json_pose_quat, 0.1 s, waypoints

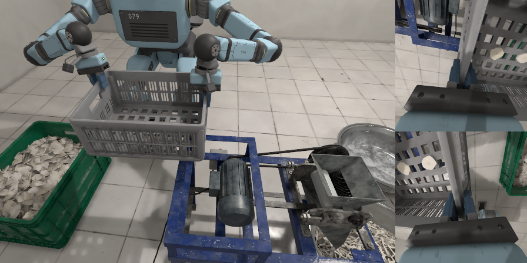R 610 -51 780, 16 19 -97, 6 -98 -18, 15. L 660 341 773, 12 1 -99, 5 -100 0, 10. Camera 1260 395 1195, -72 -10 -68, -13 99 -1
{"right": {"position": [0.610, -0.051, 0.780], "rotation": [0.092, -0.992, -0.023, -0.083], "gripper": 0.015}, "left": {"position": [0.660, 0.341, 0.773], "rotation": [0.003, -0.998, -0.023, -0.060], "gripper": 0.010}}

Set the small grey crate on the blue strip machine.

{"right": {"position": [0.634, -0.008, 0.780], "rotation": [0.090, -0.991, -0.046, -0.084], "gripper": 0.000}, "left": {"position": [0.685, 0.385, 0.773], "rotation": [0.000, -0.997, -0.019, -0.070], "gripper": 0.000}}
